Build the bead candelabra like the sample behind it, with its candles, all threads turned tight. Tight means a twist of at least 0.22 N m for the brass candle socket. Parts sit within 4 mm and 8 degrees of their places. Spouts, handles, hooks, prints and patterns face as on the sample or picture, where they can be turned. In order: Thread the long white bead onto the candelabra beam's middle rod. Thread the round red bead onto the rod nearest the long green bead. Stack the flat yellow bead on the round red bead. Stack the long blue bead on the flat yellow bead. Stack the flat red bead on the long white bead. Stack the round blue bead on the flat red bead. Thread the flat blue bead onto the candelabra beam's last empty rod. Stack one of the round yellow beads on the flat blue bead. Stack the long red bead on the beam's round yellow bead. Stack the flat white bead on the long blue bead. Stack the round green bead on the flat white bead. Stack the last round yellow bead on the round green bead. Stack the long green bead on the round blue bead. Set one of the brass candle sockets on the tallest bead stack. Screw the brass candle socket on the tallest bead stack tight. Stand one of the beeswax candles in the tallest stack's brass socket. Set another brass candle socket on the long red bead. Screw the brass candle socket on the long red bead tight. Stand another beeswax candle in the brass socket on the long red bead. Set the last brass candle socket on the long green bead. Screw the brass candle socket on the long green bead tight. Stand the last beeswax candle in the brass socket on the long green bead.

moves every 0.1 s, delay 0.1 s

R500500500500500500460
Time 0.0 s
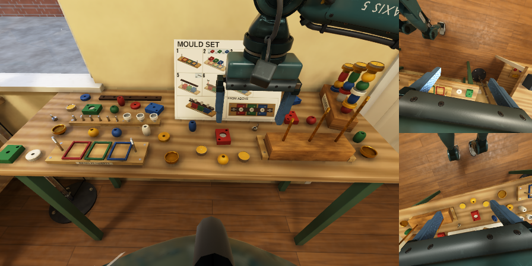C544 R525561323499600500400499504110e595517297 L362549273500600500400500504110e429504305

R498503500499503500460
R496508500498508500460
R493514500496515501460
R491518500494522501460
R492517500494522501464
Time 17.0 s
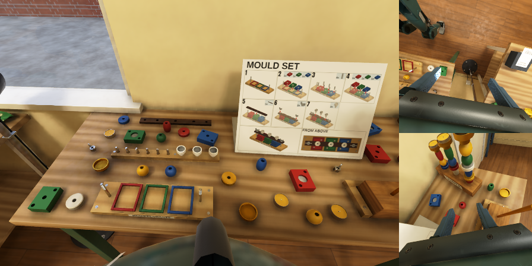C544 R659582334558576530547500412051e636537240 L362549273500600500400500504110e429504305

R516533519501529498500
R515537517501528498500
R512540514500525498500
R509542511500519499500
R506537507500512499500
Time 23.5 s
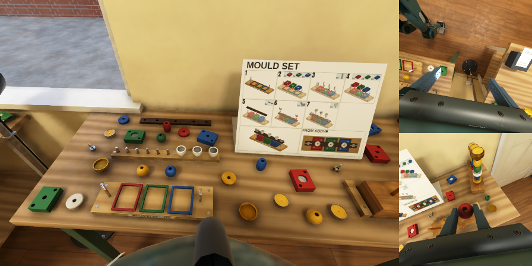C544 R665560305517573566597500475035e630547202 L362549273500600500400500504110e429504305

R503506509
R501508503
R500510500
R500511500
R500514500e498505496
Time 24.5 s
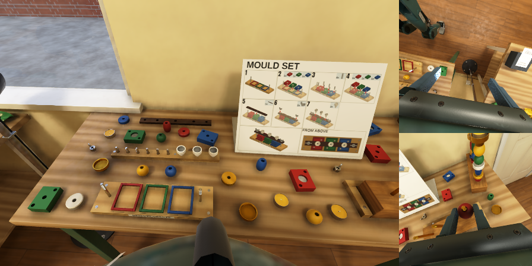C544 R666577308517573566597500474035e630546203 L362549273500600500400500504110e429504305

R500538499
R500538500
R500537500
R499534500500499500500
R500529499e501502503
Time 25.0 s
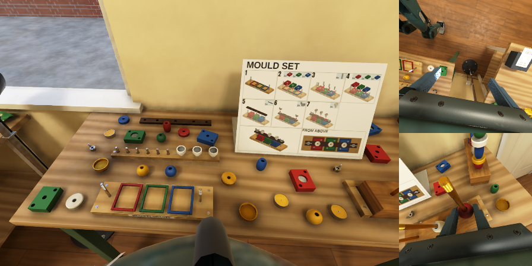C544 R666596308517573566597500474035e630547202 L362549273500600500400500504110e429504305

R500523499e501505504
R500516500
R500510500
hold
hold
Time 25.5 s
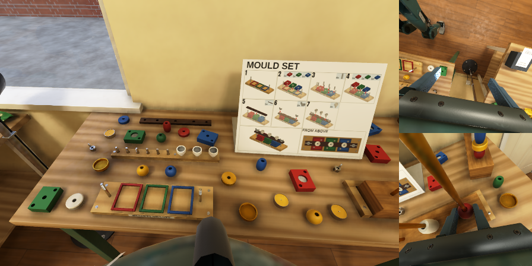C544 R666606308517573566597500475035e630548203 L362549273500600500400500504110e429504305

hold
R500500500500500500516
hold
hold
hold
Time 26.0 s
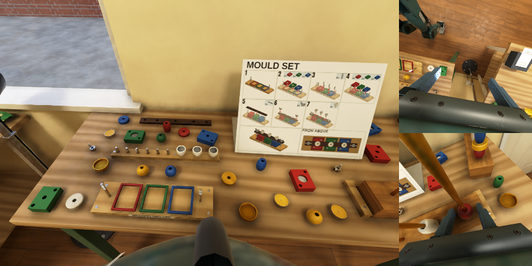C544 R666606308517573566597500475051e630548203 L362549273500600500400500504110e429504305

R498496497
R496489492
R490481485500499500508
R481474478499497500500
R468474476498493500500e484502472
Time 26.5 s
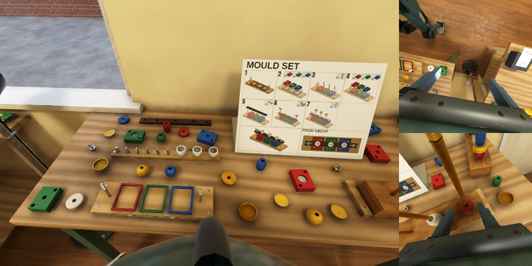C544 R663600304516573566597500476059e628548199 L362549273500600500400500504110e429504305

R455480480497489501500e484502474
R446491488497487501500e488500482
R441501494496485501500e493498490
R440508500496484501500e498497497
R440510504496484501500e502498502
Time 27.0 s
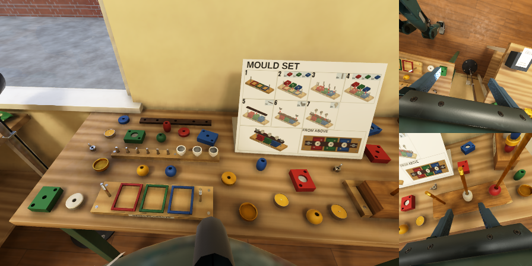C544 R638594296503577564600500497059e622548187 L362549273500600500400500504110e429504305

R440510507497484500500e506496508
R442509510497484500500e511495515
R442509512497484500500e515494522
R443508514498484500500e517495528
R443506517499483500500e519495536
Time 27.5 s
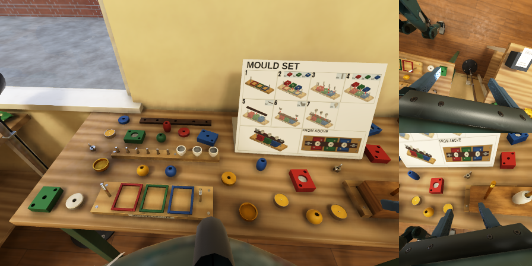C544 R607599300486580558597500525059e625546193 L362549273500600500400500504110e429504305

R444506519499483500500e520495544
R444505520499484500500e519493553
R445505520499485500500
R444505520499486500500
R444504520499488500500
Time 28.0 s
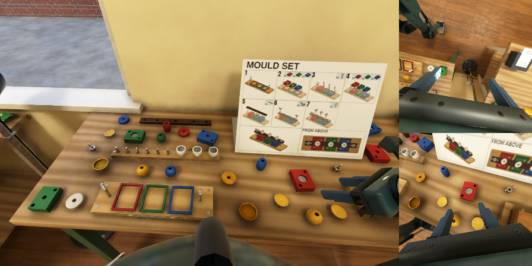C544 R578602310470582550586500551059e635542218 L362549273500600500400500504110e429504305

R444503519500490500500
R444502520500491500500
R444501519500493500500e484489573
R444500520500496500500e475490573
R445501519500498500500e469494568
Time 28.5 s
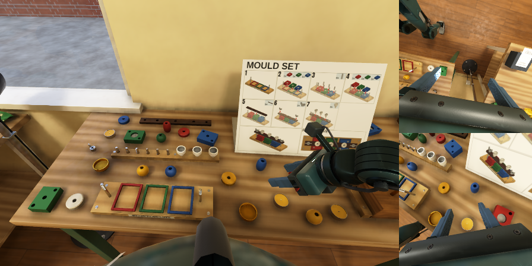C544 R549604319464582543577500564059e632537256 L362549273500600500400500504110e429504305

R445505519500498500500
R449512516
R456521514
R470524510500500500500e472517529
R485521505e484512515
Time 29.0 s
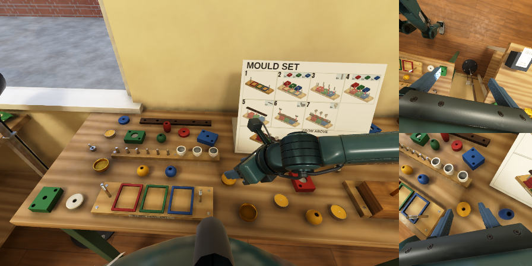C544 R523610327463583542575500566059e614539286 L362550273500600500400500504110e429504305

R496513501
R500506500
hold
hold
hold
hold
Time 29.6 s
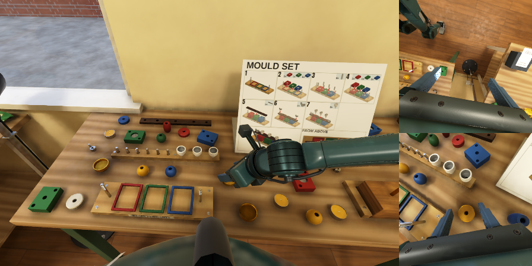C544 R521615328463583542575500566059e610543290 L362550273500600500400500504110e429504305

R500502499
R500504499
R500508498
R500511498
R500511499
R500510500
